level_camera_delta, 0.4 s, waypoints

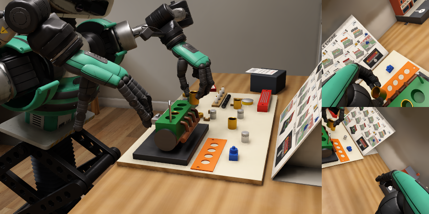R -99 229 583, 1 100 0, 99 -1 16, 96, tips 15 -12 123, 21 106 124, 4 106 125, -13 107 122, -28 104 102. L 73 291 915, -1 100 1, -86 -1 52, 20, tips 15 -29 124, 23 -63 125, 6 -64 125, -10 -41 57, -21 -41 52. Base. Camera 1256, -2 34 94, 100 6 0

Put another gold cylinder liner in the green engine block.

R500499500500500500500t500500500 L438501460500501500485t501489497i499505499m500506497r500498499l500500500 B500500500
